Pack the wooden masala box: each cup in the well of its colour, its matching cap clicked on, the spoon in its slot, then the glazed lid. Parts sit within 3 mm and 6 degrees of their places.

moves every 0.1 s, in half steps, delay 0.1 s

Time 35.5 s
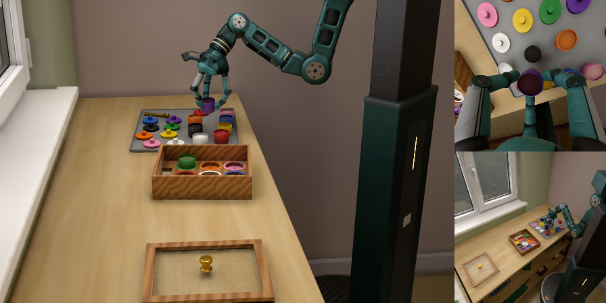C522 R488646714485599497571513569042t500471651i525515652m475515652e568620717

R514498422497462495500
R512500423498462497500
R514502422498462497500
R514500422497462495500
R514498422497462495500
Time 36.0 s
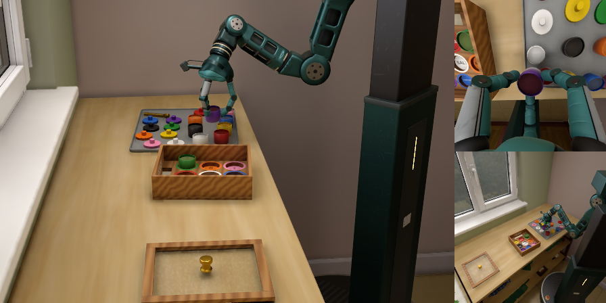C522 R492646692491599492544511589042t500471651i525515652m475515652e564619714

R514498422496462498500
R514500422494464499500
R514500422494464499500
R514500422494462499500
R514498422494462499500
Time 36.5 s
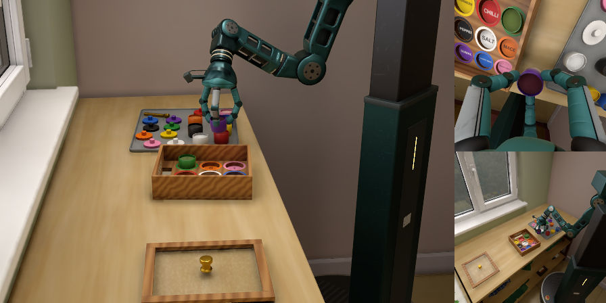C522 R496646671497599486511514598042t500471651i525515652m475515652e559617708

R514500422494462499500
R514500422494462499500
R514500422492464499500
R514498422492464499500
R513498425493464500500
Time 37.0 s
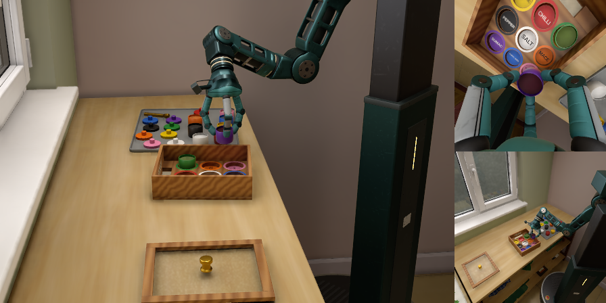C522 R500646650504598481477519595042t500471651i525515652m475515652e552613700

R515498424491462501500
R514502422491462501500
R512510423491464501500
R513520428492466503500
R510538444492474503500
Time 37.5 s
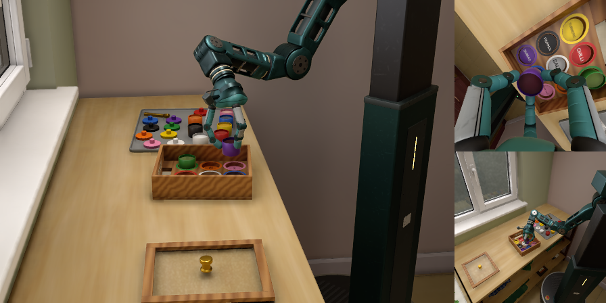C522 R504647630510597477446525581042t500471651i525515652m475515652e545607689

R507552461494482502500i488492495m512492495
R503552481
R501540494498496501500
R501524502
Ri488492495m512492495
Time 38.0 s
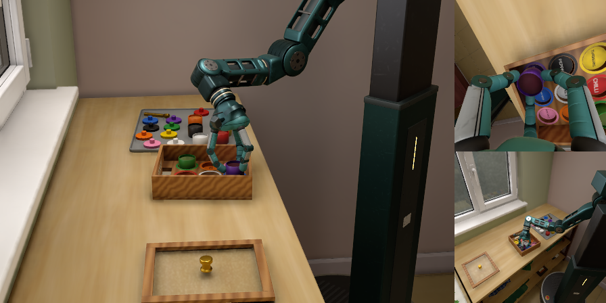C522 R506659622512596475436527573042t500471651i525515652m475515652e543605686

Ri488492495m512492495
Ri488492495m512492495
R500500500i488492495m512492495
R500510500i488492495m512492495
R500518500i488492495m512492495
R501522502i488492495m512492495
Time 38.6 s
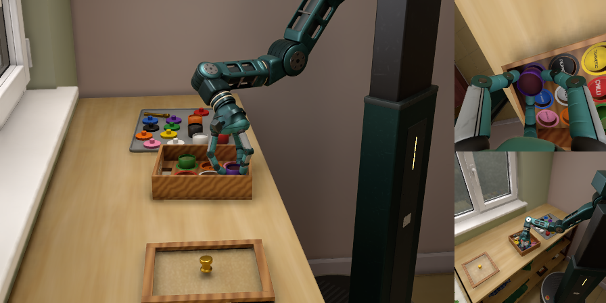C522 R506661622512596475437527573042t500471651i525515652m475515652e543604686

R498522501i488492495m512492495
R498520501i488491495m512492495
R500516500i488491495m512492495
R500510500i488491495m512491495
R500504500i488491495m512491495
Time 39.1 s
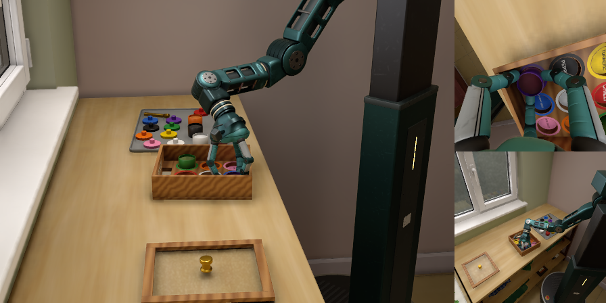C522 R506666623512596475437527573042t500471651i525515652m475515652e542604686

Ri488491495m512491495
Ri488491495m512491495
R500500500502500499500t500507498i491493497m509493497
Rt500502499i497498499m503498499
Rt500499500i501500500m499500500
Rt500499500m499501500
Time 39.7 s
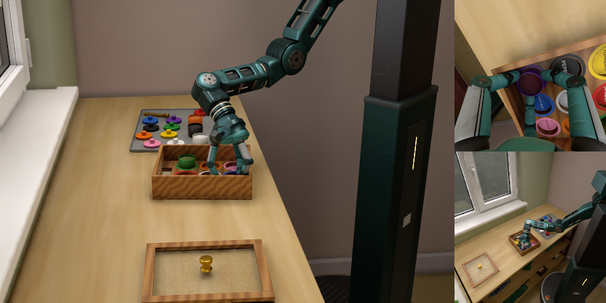C522 R506666622512596476437526573043t500470652i526515652m474515652e542604685

Rt500498500i501501500m498501500
hold
R501498502
R501484502
R500466503
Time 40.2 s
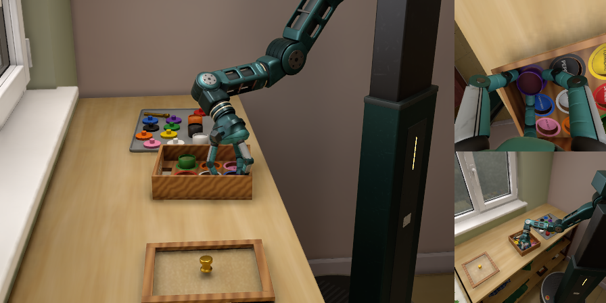C522 R506666623512596476437526573047t500468652i528516652m473516652e542604686

R500446507500504500500i501501500m499501500
R500436517500508497500t500498500i503502500m497502500
R501436536501514494500t500497501
R499446554501522492500
R499466572505530489500
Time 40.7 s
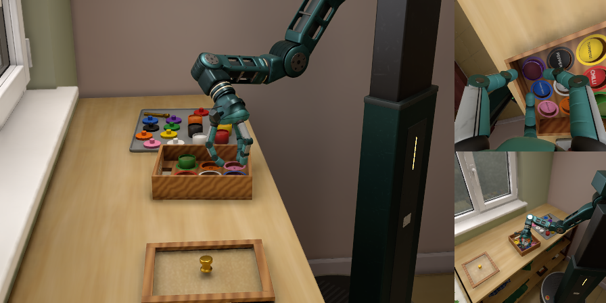C522 R506651628512596475443527578053t500466652i530517652m470517652e545608691

R498484582505534489500t500499500m499501501
R498496584504534488500
R498500584505534487500
R498502584506534488500
R498502584506534488500
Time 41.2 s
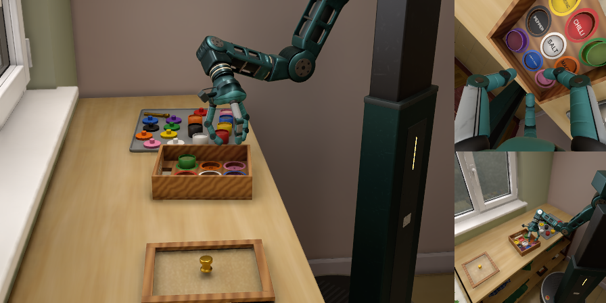C522 R505648650515596475473528592055t500464652i531518652m469518653e553614703

R499502586506534488500
R499500586506534488500
R498500584506534488500
R498500584506534488500
R498500584506534488500
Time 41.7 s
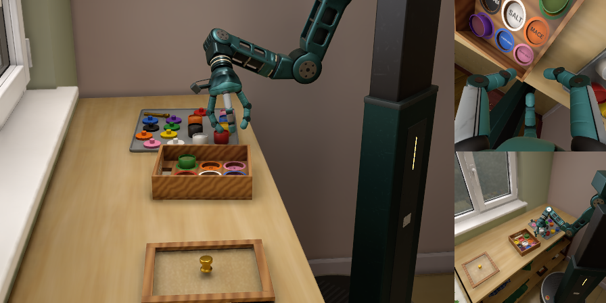C522 R504648672517595474506525597055t500464652i531518652m469518653e559617712

R498500584508534487500
R498500584508534487500
R498500584508534487500
R498502584506534488500
R498500584508534487500
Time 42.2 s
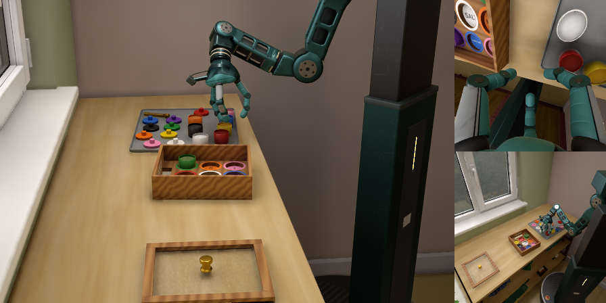C522 R504648695520595474539517591055t500464652i531518652m469518653e561618718

R498500584508534487500
R498500584509534489500
R498500584509534489500
R498500584508532487500
R498500584508532487500
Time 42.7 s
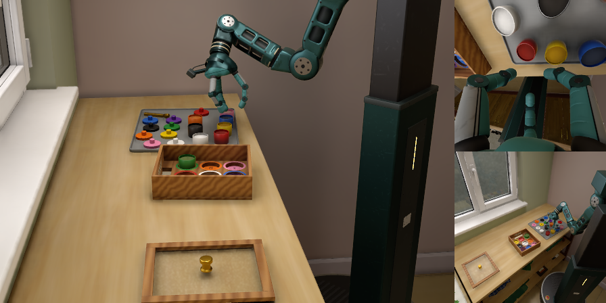C522 R503648717522594474567505574055t500464652i531518652m469518653e560617725

R496500586511534488500
R498500584511534488500
R498500584509534489500
R498502584509534489500
R498506584509532489500
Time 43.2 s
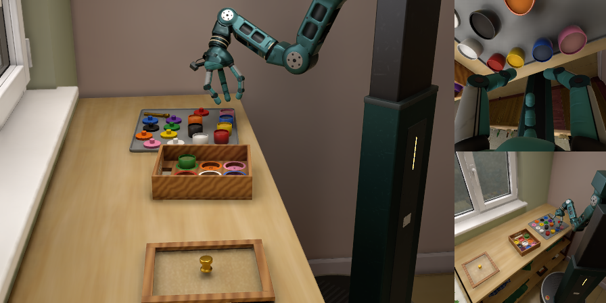C522 R502648740524593473586492550055t500464652i531518652m469518653e556614733

R498522577509530489500
R500538566508526490500
R499544540505516494500
R499538516
R500522503
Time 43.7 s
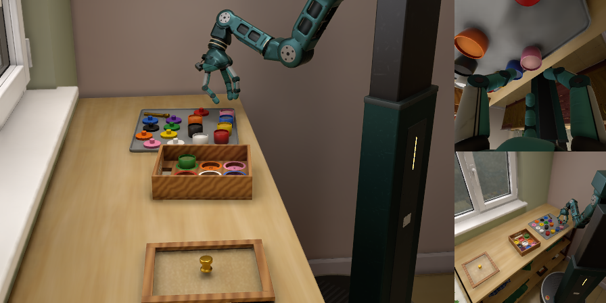C522 R502656756527592473594482530055t500464652i531518652m469518653e555612738

R500508500503500500500
hold
R500500500500500500500
hold
hold
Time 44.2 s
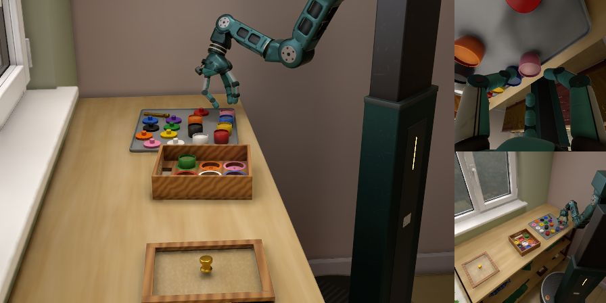C522 R502658756527593474594481529055t500464652i531518652m469518653e555612738

R500510500
R500522497
R500534497
R500540497
R499538498
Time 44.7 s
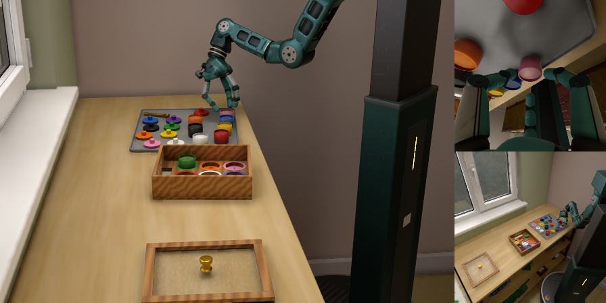C522 R502663756527593474594481529055t500464652i531518652m469518653e555613737

R500530500
R500516500
hold
hold
Rt500503500i498499500m503498500
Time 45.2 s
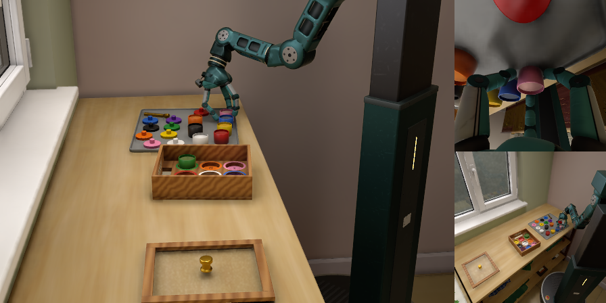C522 R502668756527593474594481529055t500464652i531518652m469518653e556613737

Rt500505500i496498500m505497500
Rt500505500i496498500m505497500
Rt500505500i496498500m505497500
Rt500505500i496497500m505497500
Rt500502499i497498499m504498498
Rt500506498i491495497m509495496
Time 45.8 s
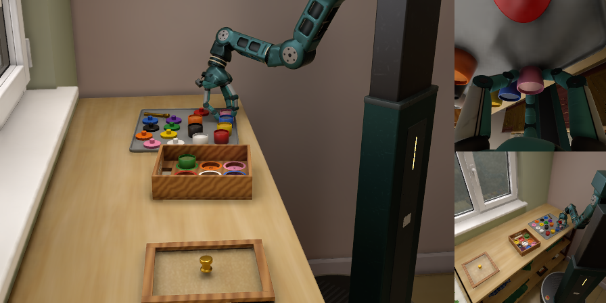C522 R502668756527593474594481529045t500470653i527516653m474515653e556613737

Rt500510496i486492494m514492494
R500498500t500511496i486492494m514492494
R500484500
R499464498
R499444491500496500500
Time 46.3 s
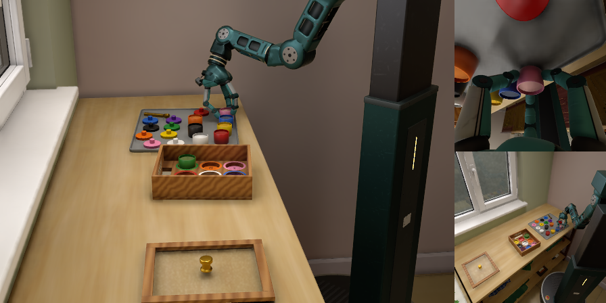C522 R502665756526593474594482529042t500470652i526515652m476514652e556613737

R497432482501492502500
R495432465502486503500
R491438445501478504500
R487456426501470504500
R485474415502466506500
